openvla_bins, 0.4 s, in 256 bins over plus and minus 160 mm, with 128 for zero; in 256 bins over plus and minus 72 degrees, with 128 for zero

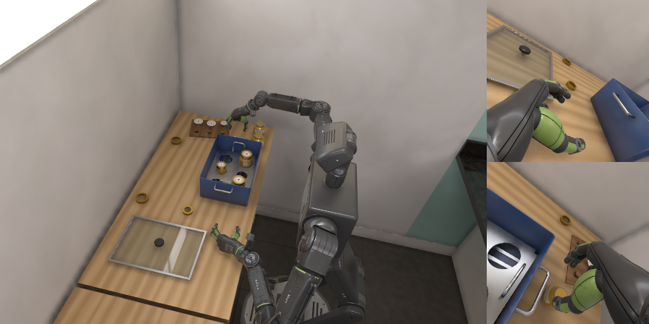R -31 -180 1953, -8 74 67, -97 -21 12, 63, tips 15 8 124, 23 86 125, 6 85 126, -10 40 66, -21 39 59. L -70 281 1575, -2 -43 90, 100 7 5, 76, tips 15 -1 124, 24 -92 125, 7 -92 125, -10 -40 66, -22 -39 59. Base. Camera 1348, 9 -73 -68

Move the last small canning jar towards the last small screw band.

135 131 173 130 111 113 167 128 128 128 128 128 128 128 128 128 128 128 128 128 128 128 128 128 128 128 128 128 202 128 128 128 128 128 128 128 128 128 128 128 128 128 128 128 128 128 128
